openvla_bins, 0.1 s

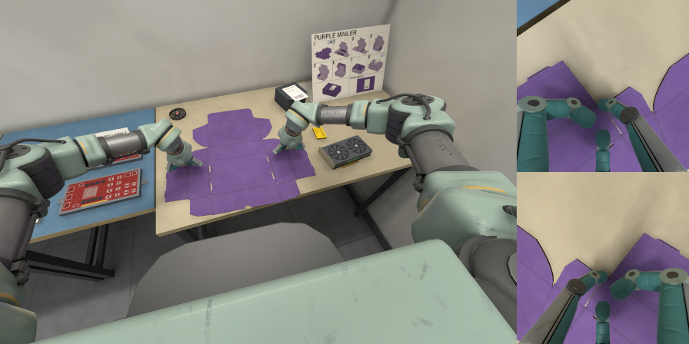R 113 -108 824, -6 28 96, 19 95 -26, 10, tips 0 -1 147, 16 10 109, -17 9 108. L -284 -38 776, -7 28 96, -19 -94 26, 10, tips 0 1 147, 16 -10 108, -16 -9 108. Base. Head -13 55. Camera 632, 0 -57 -82

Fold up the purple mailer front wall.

127 129 127 128 128 128 19 128 128 128 128 128 128 128 128 128 127 129 127 128 128 128 17 128 128 128 128 128 128 128 128 128 128 128 128 128 128
